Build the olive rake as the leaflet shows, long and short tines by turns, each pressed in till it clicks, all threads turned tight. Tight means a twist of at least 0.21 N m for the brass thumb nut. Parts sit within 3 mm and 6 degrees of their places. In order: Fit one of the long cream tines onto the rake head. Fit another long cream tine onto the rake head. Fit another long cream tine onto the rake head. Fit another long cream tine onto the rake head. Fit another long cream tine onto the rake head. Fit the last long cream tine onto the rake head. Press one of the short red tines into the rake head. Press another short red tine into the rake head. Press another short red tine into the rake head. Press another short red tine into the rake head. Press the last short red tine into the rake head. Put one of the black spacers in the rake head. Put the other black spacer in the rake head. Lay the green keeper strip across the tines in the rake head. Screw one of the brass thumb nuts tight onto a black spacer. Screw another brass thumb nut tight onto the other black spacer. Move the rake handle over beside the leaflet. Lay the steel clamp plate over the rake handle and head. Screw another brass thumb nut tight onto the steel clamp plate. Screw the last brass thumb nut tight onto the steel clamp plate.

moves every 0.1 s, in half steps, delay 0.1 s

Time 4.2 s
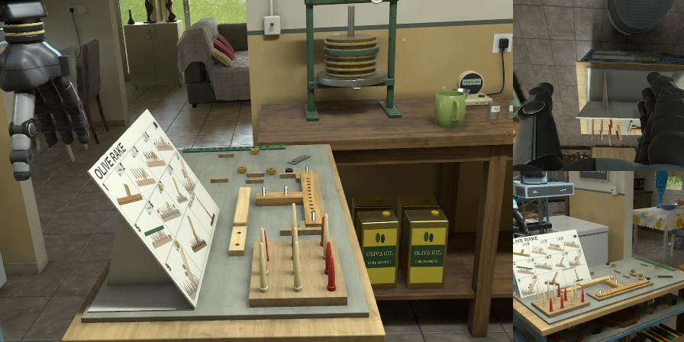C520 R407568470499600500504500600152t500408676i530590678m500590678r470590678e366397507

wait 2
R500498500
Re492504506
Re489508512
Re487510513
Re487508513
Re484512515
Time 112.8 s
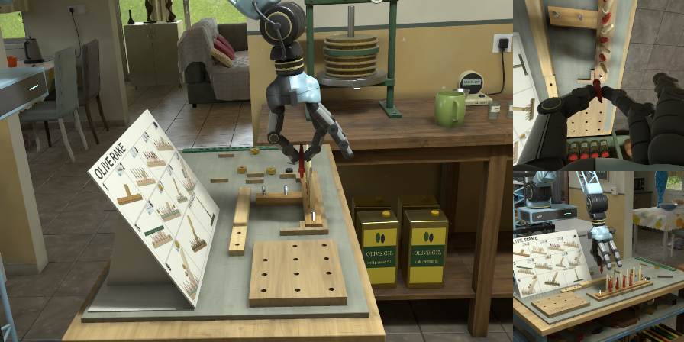C520 R518596541510600500599490498004t500485675i530599675m500512677r470598675e422456565

R515468603
R517466604
R517468604
R515470603
R516484600
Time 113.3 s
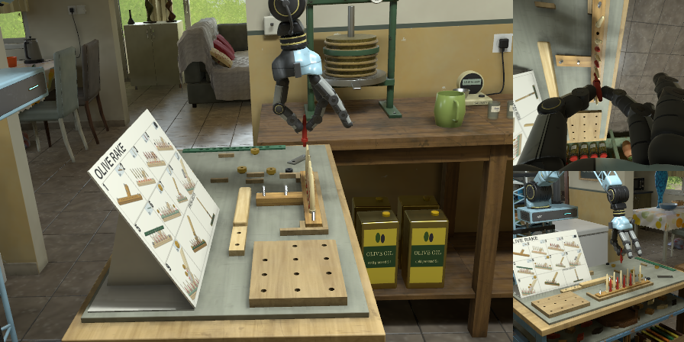C520 R523588570510600499599490498004t500485675i530599675m500512677r470598675e419454580

R515500593
R511534571
R508564545
R503584520
R502584506
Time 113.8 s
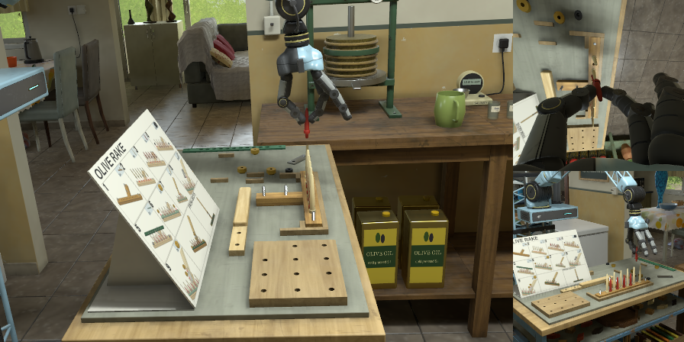C520 R525595589509600499600491498004t500485675i530599675m500512677r470598675e424462589

R499568498
R499550498
R500526500
hold
hold
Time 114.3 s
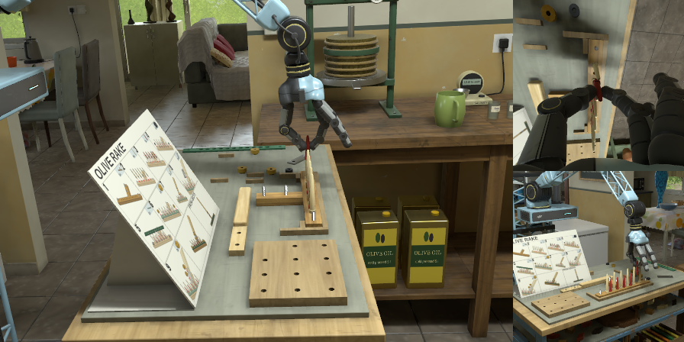C520 R526609589510600500600490498004t500485675i530599675m500512677r470598676e428468589

hold
hold
hold
R499520498
R499542498502500499500
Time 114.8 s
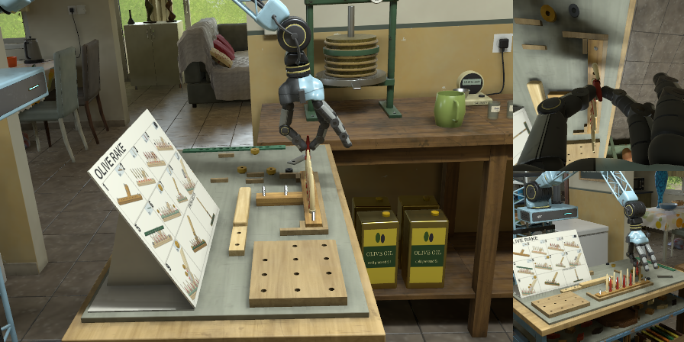C520 R525610589510600500599490498004t500485675i530599675m500512677r470598676e428469589

R499550498500500497500
R499542498
R499530498e508518507
R499524498e507514505
R500524500e507514502
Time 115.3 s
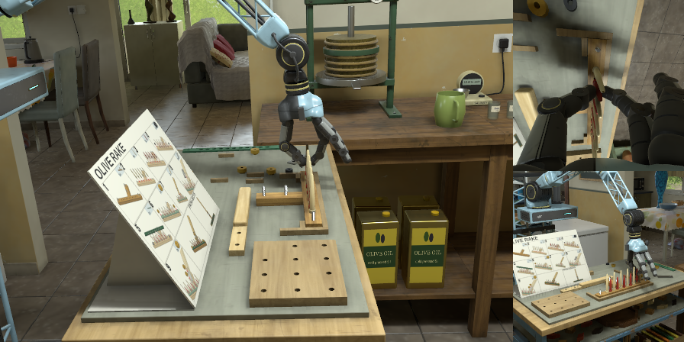C520 R525621589511599500599489498004t500485675i530599675m500512677r470598676e431475589

R500524500e507516499
R500526500e507518499
R500526500e508518501
R499522498e506512501
Re506512501
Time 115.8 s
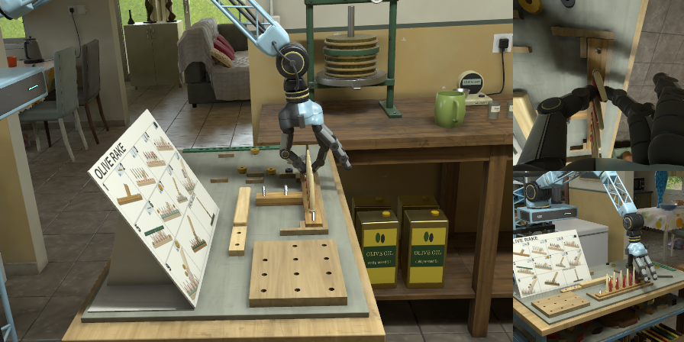C520 R525625589511599500599489498004t500485674i530599675m500512677r470598676e432478589

hold
hold
R500510500t500522489i500499500m500464479
R500504500t500508497m500487495
R500502500t500499500i500501500m500499500
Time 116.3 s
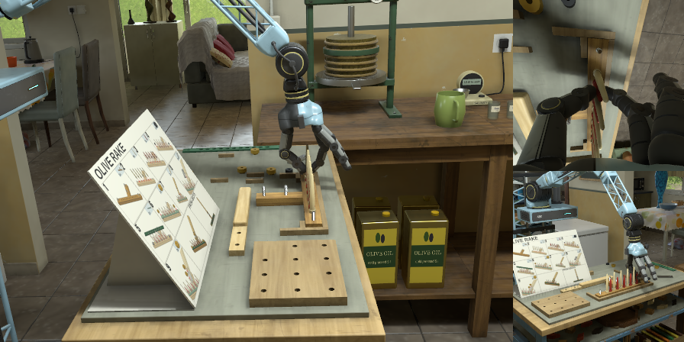C520 R525625589511599500599489498005t500484674i530598675m500512677r470598676e432477589

Ri500501500m500501500
hold
R500500500t500500499m500500499
R500488500t500498500m500502500
R500476500t500495500i500508495m500506500r500509495
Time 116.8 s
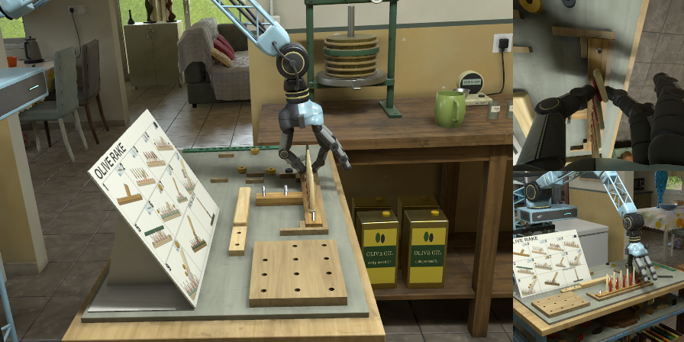C520 R525624589511599500599489498010t500482674i530599675m500515677r470598676e432477589

R499462498t500493501i500514491m500507500r500515491
R500456500i500519487r500519487
R500460500t500497501i500515489m500503500r500517487
R498472501i500513490m500501501r500512490
R500484500r500508493
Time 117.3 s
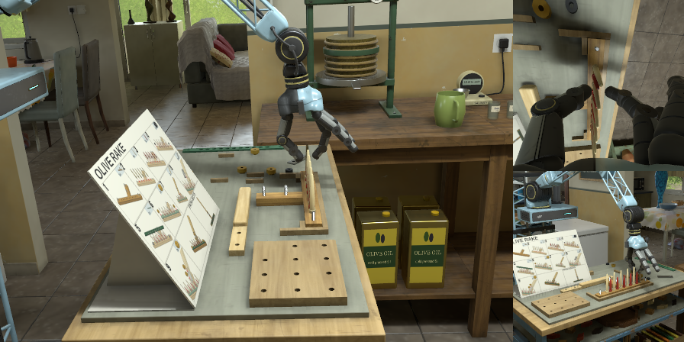C520 R525614589511599500599489498023t500476675i530619661m500522678r470619661e429470589

Ri500505496r500505496
hold
hold
Rt500497502i500501499m500503501
Rt500481507m500519505
Rt500461507m500544505
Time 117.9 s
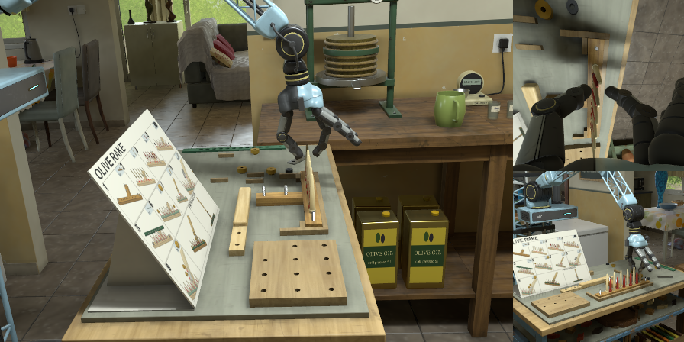C520 R525614589511599500599489498030t500472678i530624657m500526680r470625657e429470589

Rt500444502m500556501
Rt500448496m500552495
Rt500464493
Rt500479493
Rt500490496
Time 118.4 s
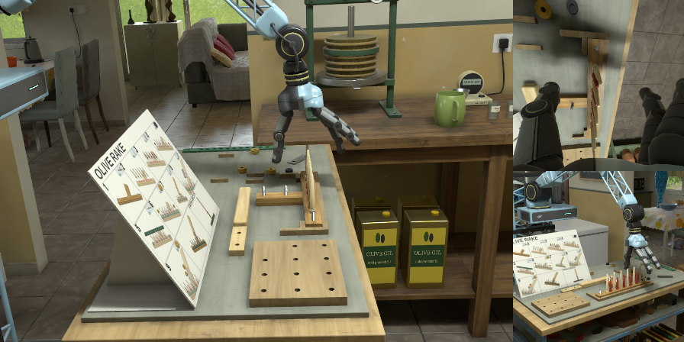C520 R525614589511599500599489498152t500412678i530625657m500589679r470625657e429470589

hold
R500500503502502499500t500501499m500497500
R498502507500504500500t500506500m500493500
R496504511500504500500t500509500m500490500
R496506514500504500500t500510499m500490499
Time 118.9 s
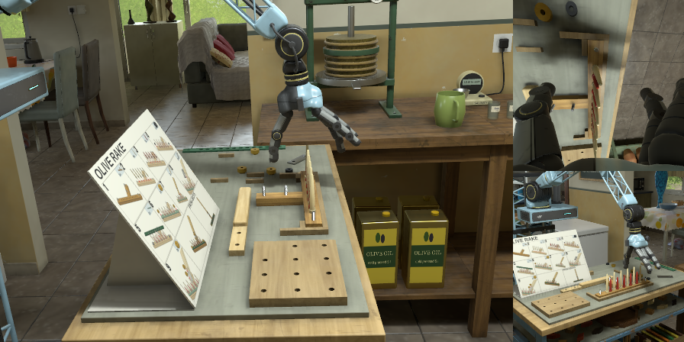C520 R525614590511599500599489496146t500414676i530625657m500583679r470625657e428470590

R496506511500504500500t500510499m500490499
R496506511501504502500t500508499m500490499
R496504511501504502500t500507500m500489500
R497504512500506500500t500506500m500489500
R494506515500506500500t500507500m500489500
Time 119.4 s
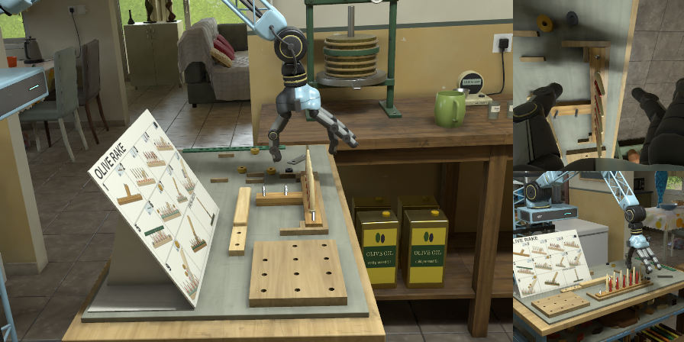C520 R524616593511599500599489491118t500426676i530625657m500567678r470625657e428471593

R492508519498506501500t500507500m500488500
R493508521498508501500t500508500m500488500
R495508522500508500500t500508500m500488500
R495508522500506500500t500509500m500488498
R493510521501508502500t500509500m500488493
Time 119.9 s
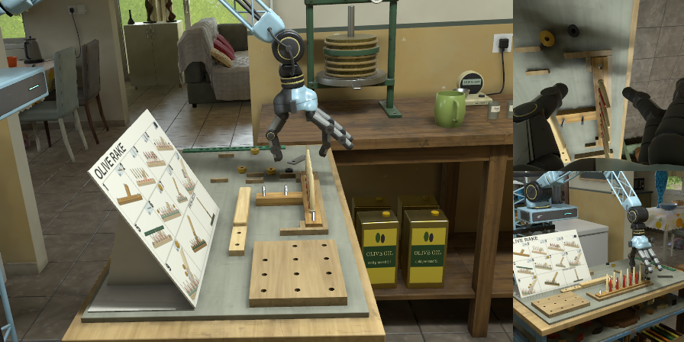C520 R522618599510599499598490485091t500436676i530625657m500550678r470625657e428473598

R493510521501508502500t500509500m500488488
R493510521500508500500t500509500m500489485
R493508521500508500500t500510500m500490489
R493508523500508500500t500509498m500490493
R495510522500508500500t500510493m500497498
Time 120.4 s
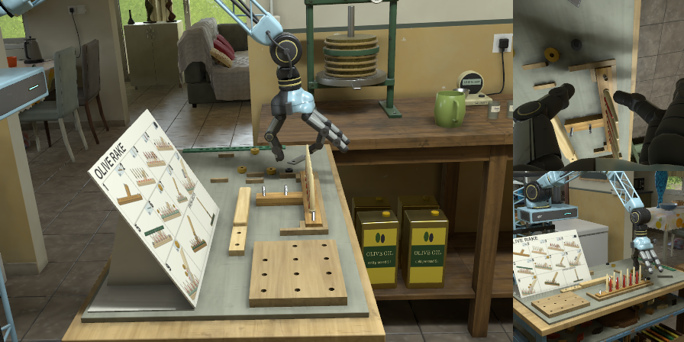C520 R520621605509600498597490477060t500448676i530625657m500532661r470625657e427474603

R493510523501508502500t500511488m500498499
R493508523501508502500t500511484m500497500
R493508521500508500500t500511487
R493510521498508501500t500510492
R492510522498506501500t500508497
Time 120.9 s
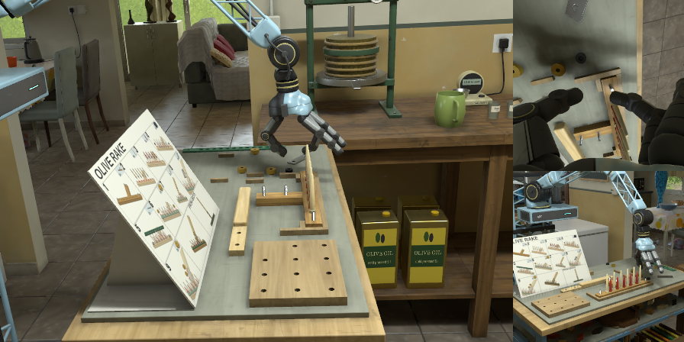C520 R519623611508600497595491469038t500466658i530625657m500527660r470625657e426477608

R493508521500506500500t500500504m500496499
R494508518501508502500t500502502i500495504m500486494r500495504
R495508519501508502500t500496500i500501500m500500499r500501500
R495508519500506500500t500500498m500503501
R493506521500506500500t500503498
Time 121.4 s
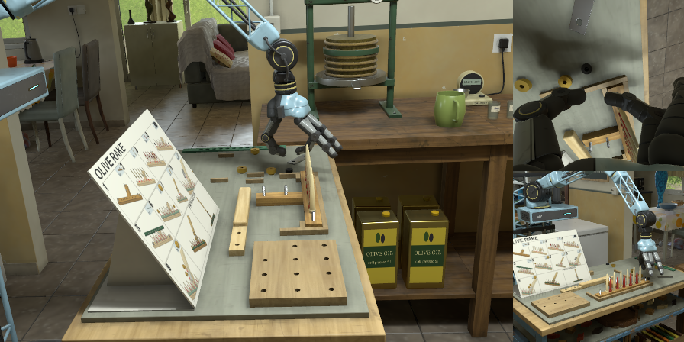C520 R517626616507600497593492463032t500467658i530623658m500523658r470624658e426479612

R494506518500506500500i500501499r500501499
R495508517500506500500
R496508514501504502500t500502500
R495504509501504502500
R497502505500504500500
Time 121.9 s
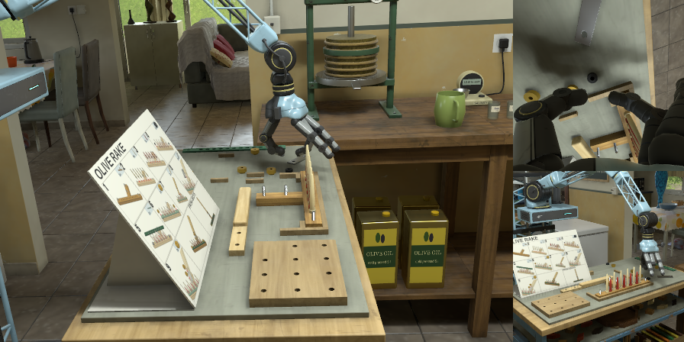C520 R516627620506600497591493459032t500471658i530624657m500526660r470625657e425480615

R498504507500504500500
R497504510
R498504507500502500500
R498502507500502500500
R498502507500502500500
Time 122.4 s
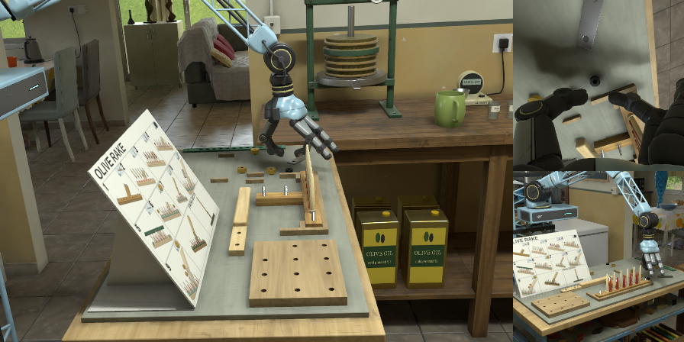C520 R515628622506600497590493456032t500471658i530624657m500526660r470625657e425481617

hold
hold
hold
R500520500
R498540501
R500546500
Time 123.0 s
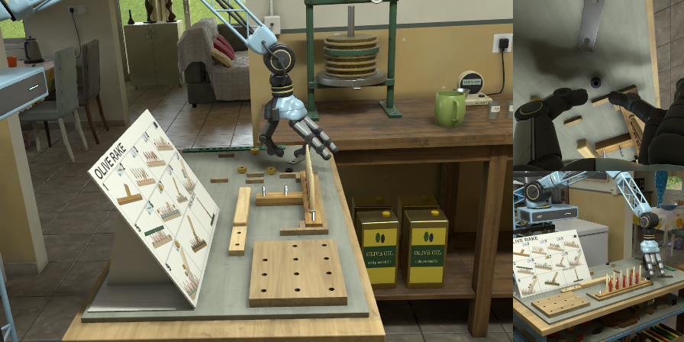C520 R515631623506600497589493456032t500471658i530624657m500526660r470625657e426484617

R500538500
R499528498
R499520498
R499510498
hold
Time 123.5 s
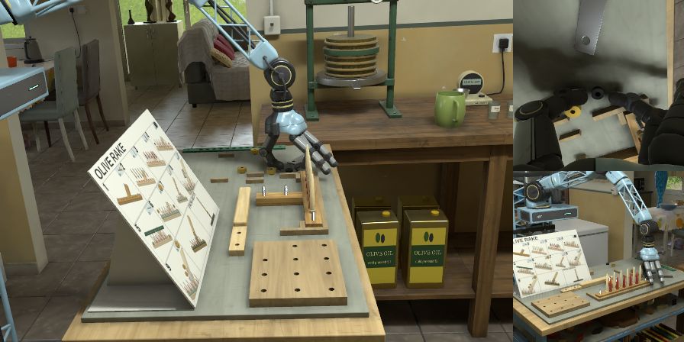C520 R515640623506600497589493456032t500471658i530624657m500526660r470625657e428489617

hold
Rt500502500m500499500
Rt500505500m500495500
hold
Rt500504500m500495500
Rt500503500m500495500
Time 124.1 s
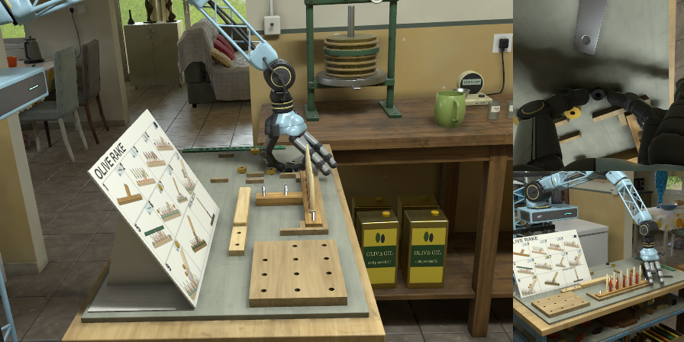C520 R515640623506600497589493456024t500475658i530624657m500522660r470625657e428489617

Rt500503500m500495500
Rt500503500m500495500
Rt500504500m500495500
Rt500500499m500499500
Rt500501498i500497503m500497498r500497503
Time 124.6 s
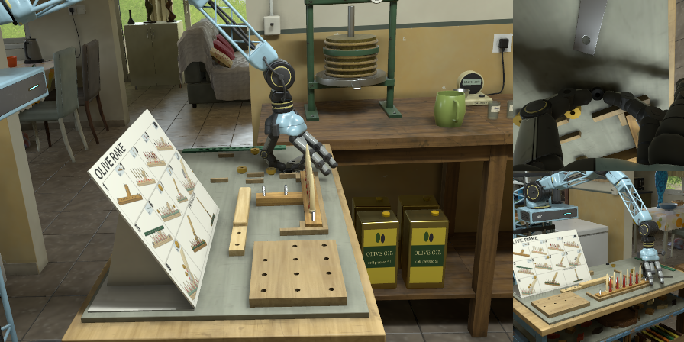C520 R515640623506600497589493456016t500478659i530624657m500517660r470625657e428489617

Rt500502498i500493506m500496497r500493506
Rt500503499i500493506m500495498r500493506
Rt500503499i500492506r500492506
Ri500492506r500492506
Ri500492506r500492506
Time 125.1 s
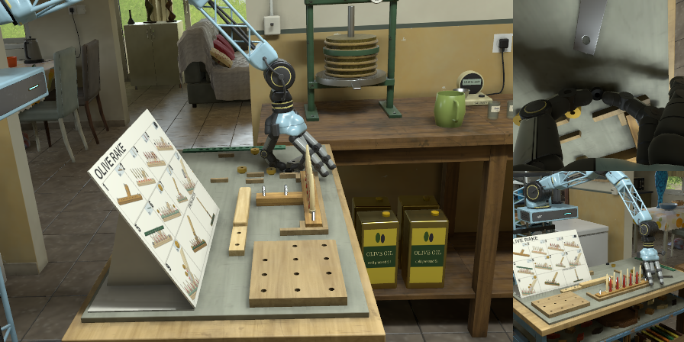C520 R515640623506600497589493456014t500478657i530616664m500516659r470617663e428489617

R500500500i500492505r500492505
R500490500i500492505r500492505
R500476500t500503499i500492505m500496498r500492505
R500458500t500503499i500492504m500496498r500492505e488474504
R502450493500498500500r500493504e487468500
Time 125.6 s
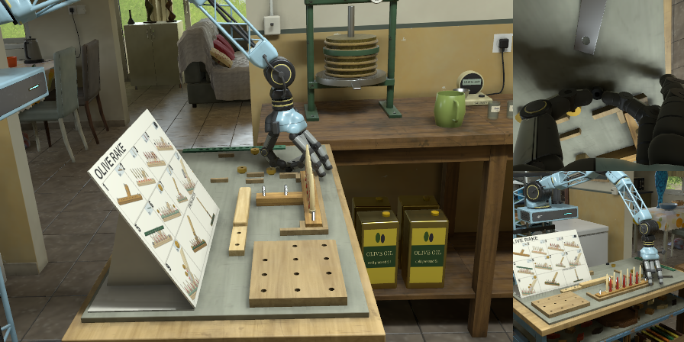C520 R515636623506600497589493456013t500479657i530605671m500515659r470606671e426486618

R517452473500484500500
R530462451500466500500
R542476434501456502500
R544488429501452502500
R535496441500460500500
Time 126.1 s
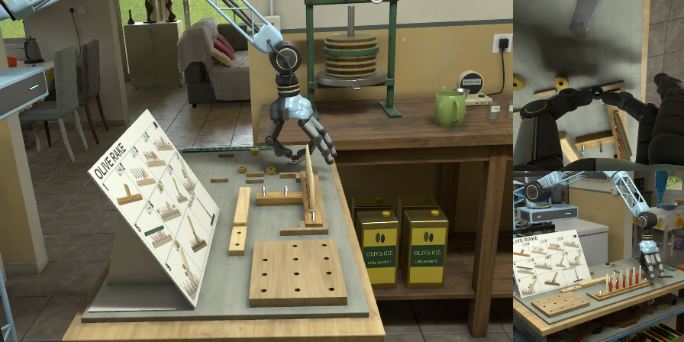C520 R522626612507600499598493480013t500479658i530600673m500515659r470601674e430482604

R524496460500474500500
R512496483502488499500
hold
hold
hold
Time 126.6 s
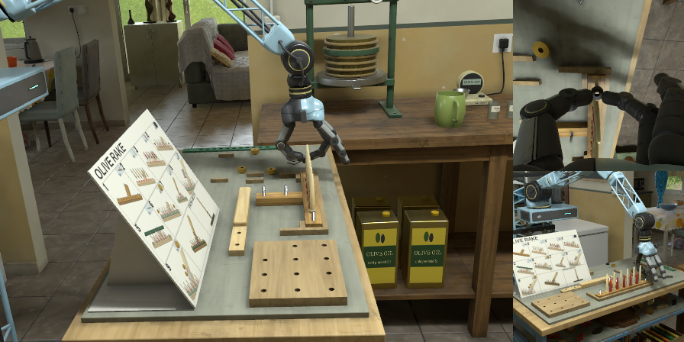C520 R526626605507600501600493497013t500479658i530600673m500515659r470601674e432482598

R503508500498500507500
R504514499497500512500
R503518500499500511500
R500514500
R500514500
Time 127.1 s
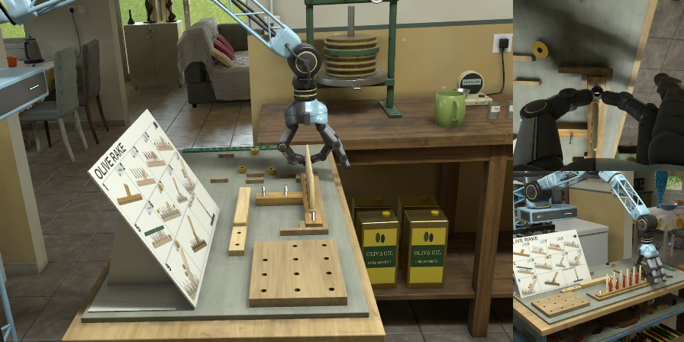C520 R527629605500600499600500497013t500479658i530600673m500515659r470601674e435489598

R500518500
R500524500
R500522500
R500514500
hold
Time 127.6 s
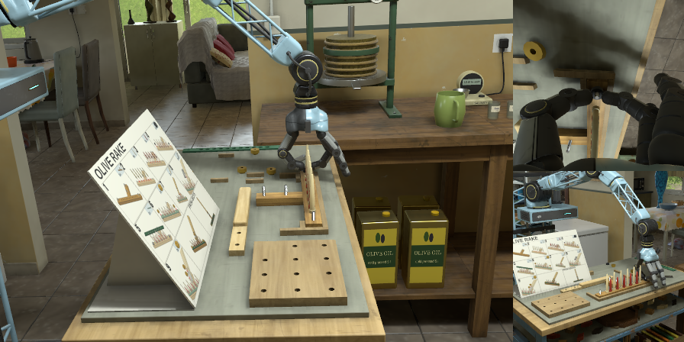C520 R527634605500600500600500497013t500479658i530600673m500515659r470601674e436492598

hold
Rm500496499
Rt500501500m500499500
Rt500499500m500501500
hold
Rt500498500m500502500
Rt500498500
Rt500496500m500504500
Rt500494500i500510494m500508500r500510494
Rt500494500i500517490m500509500r500516490
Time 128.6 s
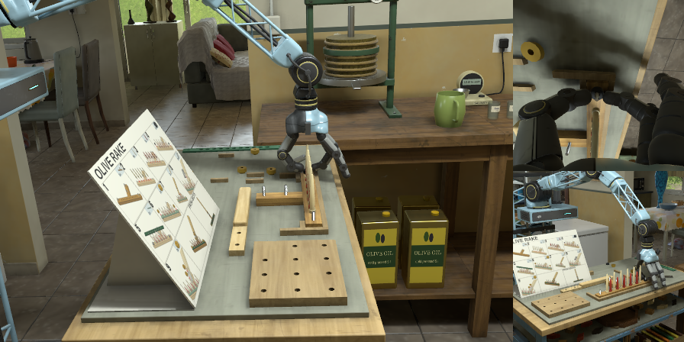C520 R527634605500600500600500497019t500476658i530600673m500518659r470601674e436492598

Rt500496500i500518488r500516490
Ri500515490r500514490
Ri500509493r500510492
Ri500506495
Ri500503497r500504496
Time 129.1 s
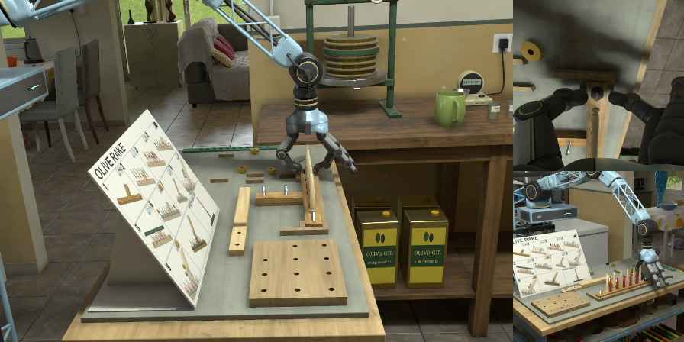C520 R527634605500600500600500497032t500471657i530622659m500526660r470621660e436492598

hold
hold
R499494498r500501499
R497472500
R490450500500498500500
